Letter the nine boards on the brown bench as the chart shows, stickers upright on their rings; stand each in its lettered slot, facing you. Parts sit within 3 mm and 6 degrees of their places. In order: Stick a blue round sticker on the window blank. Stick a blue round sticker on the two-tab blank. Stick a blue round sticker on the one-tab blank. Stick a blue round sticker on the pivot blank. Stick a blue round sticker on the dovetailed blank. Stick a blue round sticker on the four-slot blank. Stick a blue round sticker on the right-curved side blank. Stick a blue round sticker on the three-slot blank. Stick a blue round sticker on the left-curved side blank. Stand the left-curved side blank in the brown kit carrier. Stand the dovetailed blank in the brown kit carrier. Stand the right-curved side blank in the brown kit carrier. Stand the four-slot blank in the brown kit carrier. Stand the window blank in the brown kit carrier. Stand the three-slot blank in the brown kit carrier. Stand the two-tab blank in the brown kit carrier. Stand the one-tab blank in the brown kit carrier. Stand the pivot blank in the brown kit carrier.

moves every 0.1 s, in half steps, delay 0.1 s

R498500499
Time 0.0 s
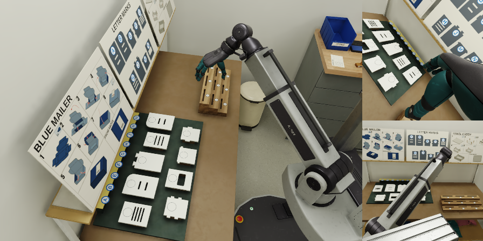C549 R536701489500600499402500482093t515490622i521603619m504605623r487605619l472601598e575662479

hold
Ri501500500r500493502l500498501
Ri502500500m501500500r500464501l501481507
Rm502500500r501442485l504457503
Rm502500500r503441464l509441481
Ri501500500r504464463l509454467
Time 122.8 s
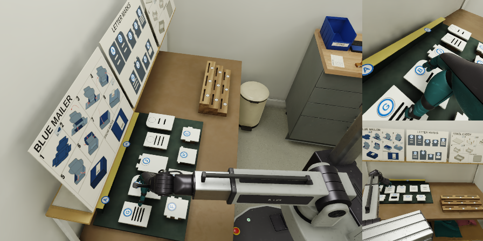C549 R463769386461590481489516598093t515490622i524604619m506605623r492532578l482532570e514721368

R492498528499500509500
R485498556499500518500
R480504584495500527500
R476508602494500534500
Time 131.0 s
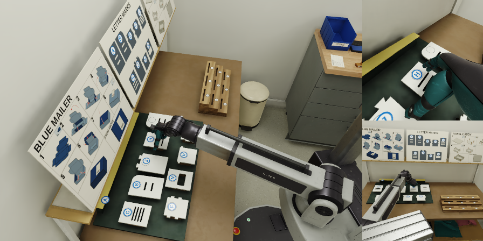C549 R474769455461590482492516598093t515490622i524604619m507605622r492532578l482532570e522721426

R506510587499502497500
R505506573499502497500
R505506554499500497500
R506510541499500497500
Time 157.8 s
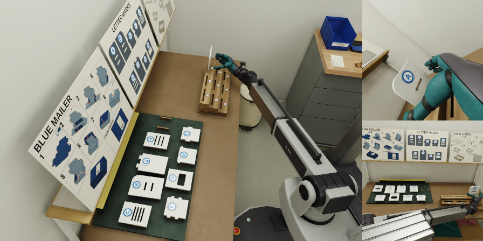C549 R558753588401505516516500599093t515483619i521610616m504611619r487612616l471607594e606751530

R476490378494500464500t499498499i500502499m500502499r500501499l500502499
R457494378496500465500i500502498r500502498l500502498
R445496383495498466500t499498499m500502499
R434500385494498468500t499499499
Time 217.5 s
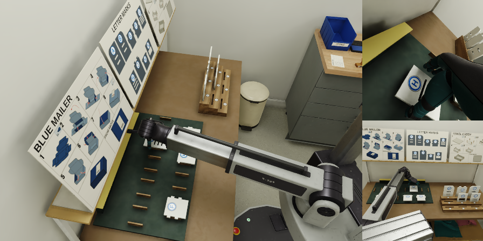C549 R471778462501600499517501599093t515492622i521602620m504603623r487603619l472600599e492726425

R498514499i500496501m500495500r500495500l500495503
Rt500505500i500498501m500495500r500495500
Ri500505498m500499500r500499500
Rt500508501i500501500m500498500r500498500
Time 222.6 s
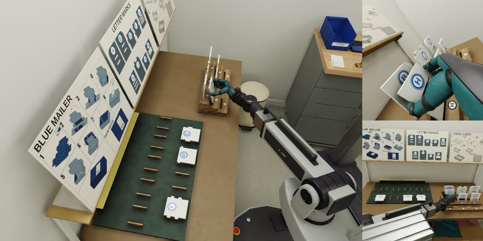C549 R547754531406526521520493598084t515500622i521599620m504598623r487598620l472595602e598741471

R493512496502500504500
R495508492502500504500
R496502491501500503500
R499500495496498502500
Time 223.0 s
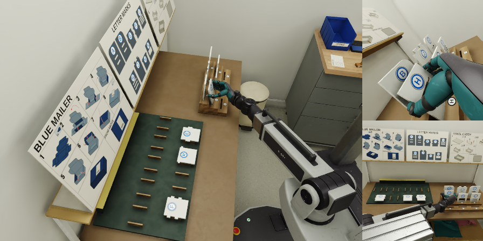C549 R547756530405523522521492598084t515500622i521599620m504598623r487598620l472595602e597745470

R497500501493496503500
R499502506492496502500t501514500m500492500
R500504504492496505500
R509508501496496514500
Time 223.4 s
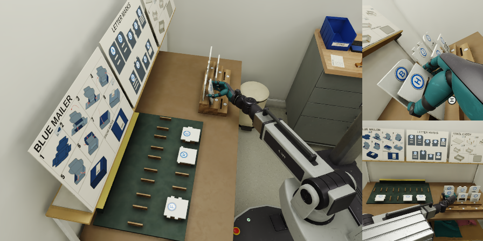C549 R547756531404522518518497598084t515500622i521599620m504598623r487599620l472595602e598744471

R517510499499498521500
R513506498500500516500
hold
hold
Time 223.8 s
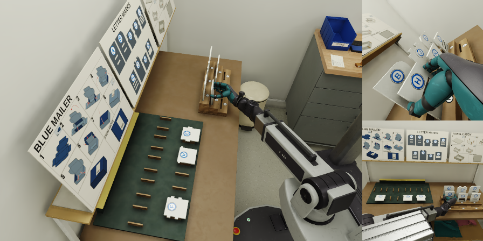C549 R549758531402511517517500599084t515500622i521599620m504598623r487599620l472595602e601749472

hold
R503506499501500505500
R508512498503500514500
R510514499504500516500
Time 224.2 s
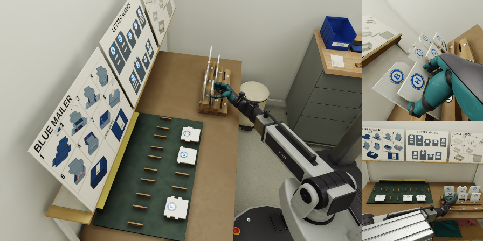C549 R550759531402506517517500599084t515500622i521599620m504598623r487598620l472595602e602752472

R508512498503500514500t500510501m500494501r500498500
R504508498502500508500t500504500i500499500m500498500r500499500
R501504498t499500500i500501500m500501500r500501500
Rt500499500l500501500
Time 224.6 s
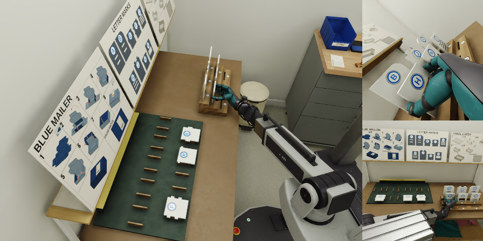C549 R552760531401499517517499599086t515498622i521600620m504599623r487599620l472595602e603757472

Ri500501499m500501500r500501500
Rt500499500i500501499m500501500r500501500l500502499
Rt500498500i500504498m500503500r500502500l500503499
Rt500493500i500508496m500506500r500505500l500505497
Rt500493500i500507497r500505500l500505497
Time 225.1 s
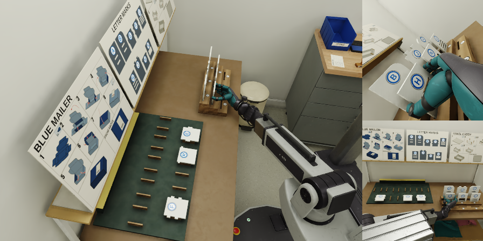C549 R552760531401499517517499599092t515496622i521604619m504602623r487601620l471598601e603757472

Ri500503498
Ri500499500
R509496496499500497500
R530488493499500490500i500498501r501500500
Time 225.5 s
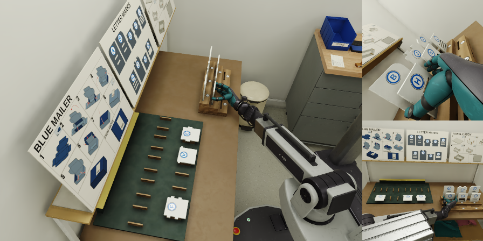C549 R552760531401500517517500599093t515490622i521608617m504606623r487606620l471602598e603757472

R545474487496500479500i500498501
R543458486494500468500i500497502
R533448485493500461500
R512442484494500459500
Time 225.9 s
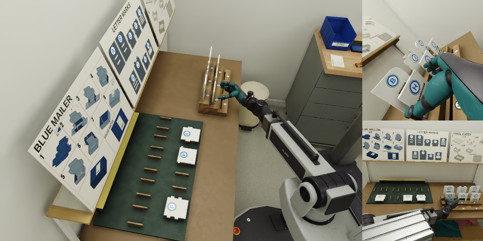C549 R561753528404521516517500599093t515490622i521604619m504606623r488606619l471602598e611742468

R494438480493500458500
R476436474493500458500
R457434462493500458500t500497498i500503498m500503498r500504498l500503498
R439432447492500455500i500503498
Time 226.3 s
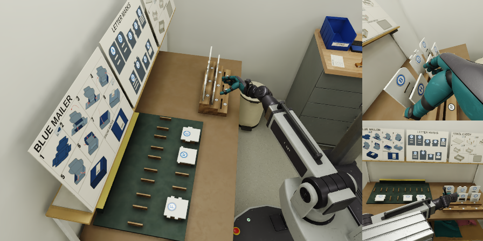C549 R557741523415550514517500599093t515489622i521605619m504606622r488607619l471603598e604719464

R425436431491500453500r500502498
R415448416493500454500
R411462404494500456500
R413478396493500461500
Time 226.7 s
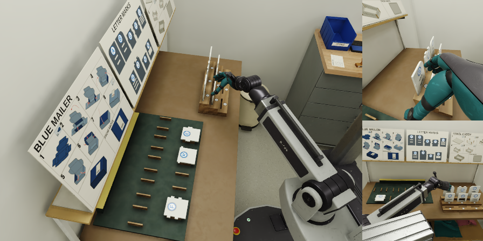C549 R542730505437576512518500598093t515487620i521607617m504609621r488609617l471605596e584700451

R417492389493498465500
R422506385493498470500
R428514384493498473500
R431520381495496474500
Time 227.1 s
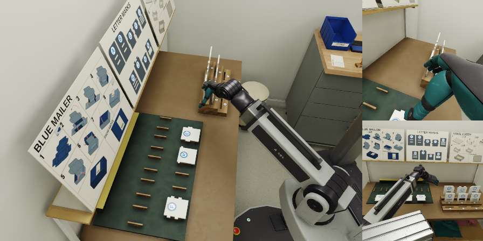C549 R526730481456589509518499598093t515487620i521607617m504609621r488609617l471605596e564694433

R437526380494496475500
R441532378493498477500
R443538377493498477500
R448542377494498480500
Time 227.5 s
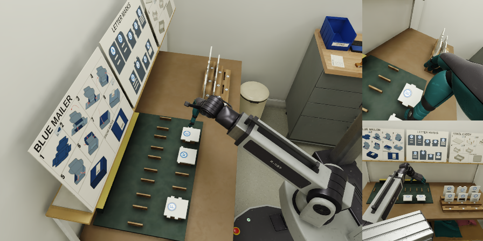C549 R515736456472596507518499598093t515487620i521607617m504609621r488609617l471605596e549696413

R452544378494498480500
R455546377494498480500
R457550378493498481500
R460552377493498481500
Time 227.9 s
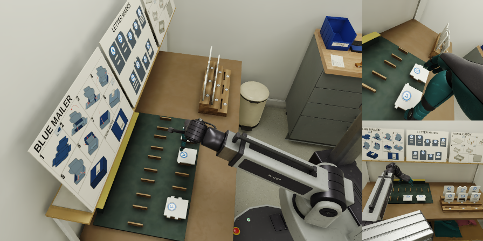C549 R507743433483598505518498598093t515487620i521607617m504609621r488609617l471605596e539700398

R464554378494498482500
R467556377493498484500
R469558378493498484500
R472560380493498484500
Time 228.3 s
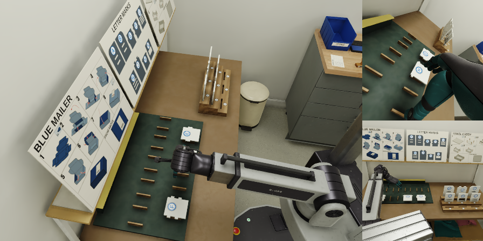C549 R501754407494600503518498598093t515487620i521607617m504609621r488609617l471605596e528707378

R476558389493498484500
R479556403494498487500
R483552420495498490500
R487546436495498490500
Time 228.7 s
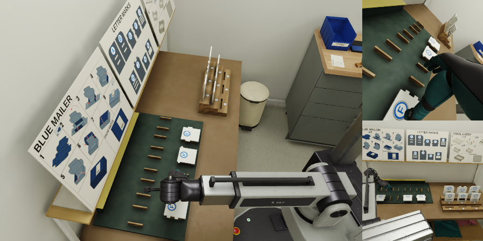C549 R497766383504600501518498598093t515487620i521607617m504609621r488609617l471605596e518717357

R491540453495500492500
R495538466497500493500
R495530481
R496516491
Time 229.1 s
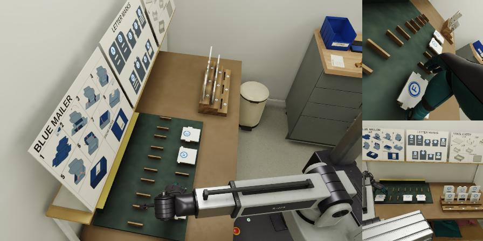C549 R496773375508600500518499598093t515487620i521607617m504609621r488609617l471605596e515722352

hold
R499500502498500499500
hold
R499506502
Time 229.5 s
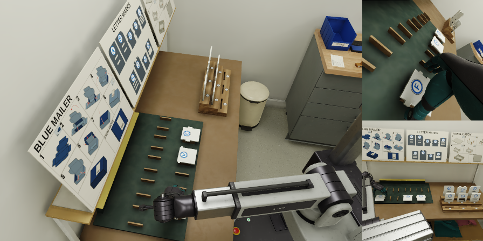C549 R495774375509600499517500598093t515487620i521607617m504609621r488609617l471605596e514724351

R502520501498498499500
R502528501t500502501i500498501m500497501r500500501l500495503
R499524502498500499500t500506502i500495503m500494502r500496502l500494504
R499518502t500509502i500493504m500491502r500493502
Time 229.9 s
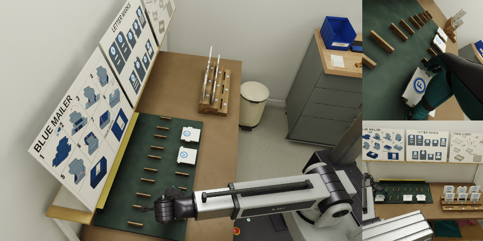C549 R496778375510600498517500599093t515488621i521606618m504607621r488609618l471602598e515726351

R499510502i500493503m500497501r500493501l500499501
R500504500t500502501i500499500m500501500r500495500l500499501
Rt500507502i500497501m500501500
Rt500514502i500495501m500498500
R497502501m500498501
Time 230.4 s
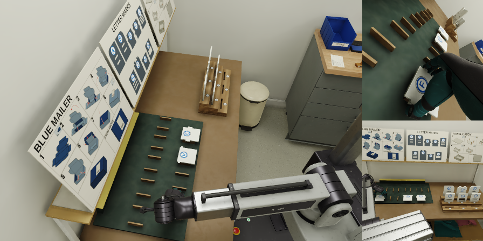C549 R496780375510600498517501599093t515494623i521601620m504603623r488600619l471598600e514728352

Rt500515501i500491502m500496500r500495501l500498501
Rt501513501m500497500
hold
hold
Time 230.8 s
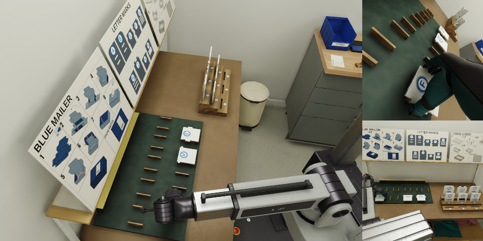C549 R496780375510599498517501599089t515496623i521601620m504598623r488600619l471597601e514728352

R499490506
R496464519
R492442540502500501500
R490428567502500504500
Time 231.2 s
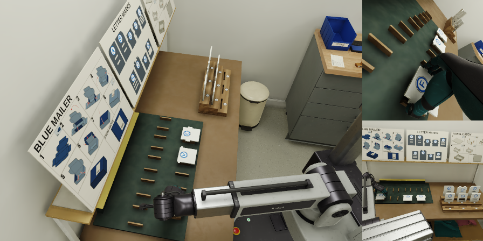C549 R495775378510600498517501599089t516495623i521601620m504598623r488600619l471597601e514725353

R493424589503500507500
R500428605502500508500
R508436615504500509500
R516444617504500509500
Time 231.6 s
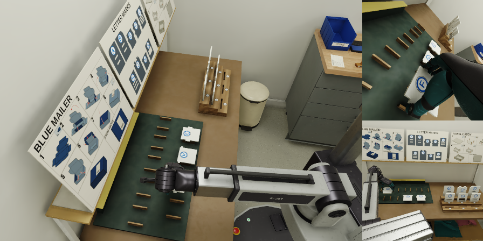C549 R494759397505600499517501599089t516495623i521601620m504598623r488600619l471596601e515713367

R525450618504500509500
R534454618505500510500
R541458618504500512500t499513501
R547462615504500512500
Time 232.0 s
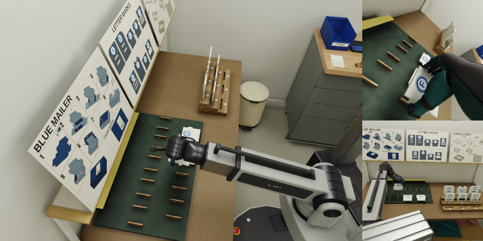C549 R500749423497600500517500599089t516495623i521601620m504598623r488600619l471596601e523704387

R554466615506502513500
R560470613506502513500
R564474611506500513500
R567476610506500513500
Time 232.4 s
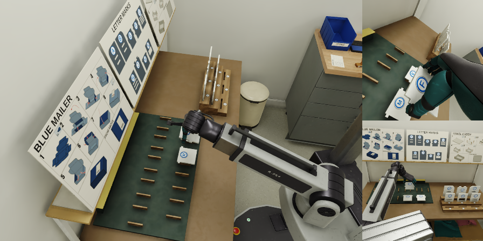C549 R513741450486599503517499599089t515495622i521601620m504598623r488600619l471596601e541697411

R570478608505500515500
R574482606505500515500
R577484605507500516500
R579486606507500516500
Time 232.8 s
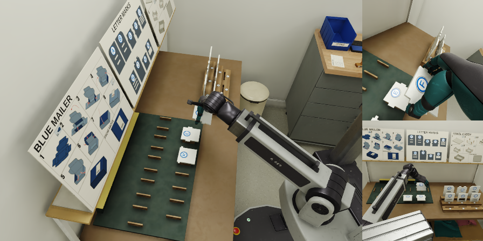C549 R529736474475597505517499599089t515495622i521601620m504598623r488600619l471596601e559696428

R579490606506500518500
R579494606506502518500
R577496605507502519500
R576496607507500519500
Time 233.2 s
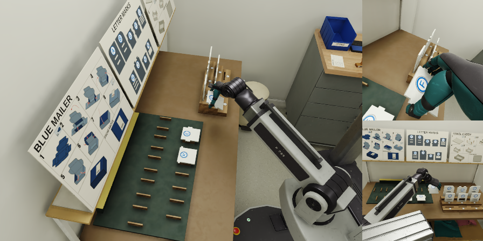C549 R546734497462592508517498599089t515495622i521601620m504598623r488600619l471596601e577696445

R576498607506500520500
R574502610506502520500
R569506610507502523500
R564508614507502523500
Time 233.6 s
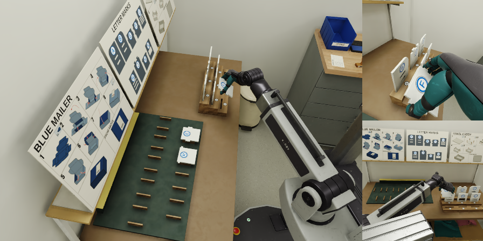C549 R559734518450586511517497599089t515495622i521601620m504598623r488600619l471596601e590698459

R561510616507500523500
R552514618508500526500
R546520621508502528500
R535524624508502528500
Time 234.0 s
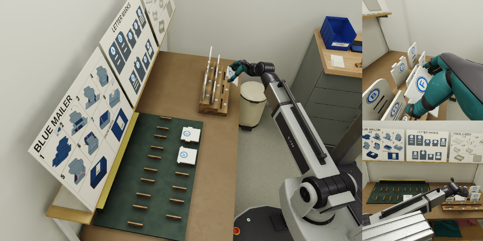C549 R572737546433573515517496598089t515495622i521601620m504598623r488600619l471596601e608707487

R525528625508502528500
R513534625507502530500
R505542620507502530500
R495546605507500530500
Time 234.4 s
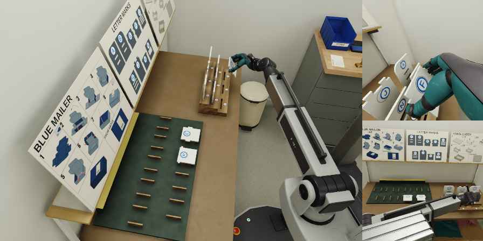C549 R575743573419556518518495598089t515495622i521601620m504598623r488600619l471596601e616719511

R488548586507502527500
R484548565507502523500
R484546546505502519500
R486544531504502516500
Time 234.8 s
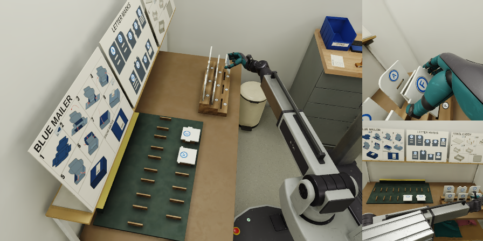C549 R573753588411541520519494598089t515495622i521601620m504598623r488600619l471596601e616735526

R489540519503500511500
R494536510502500508500
R497526505
hold
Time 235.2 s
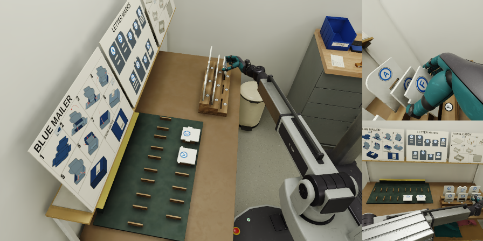C549 R572760592408535521520493598089t515495622i521601620m504598623r488600619l471596601e616744529

hold
R497498498
hold
R499502497
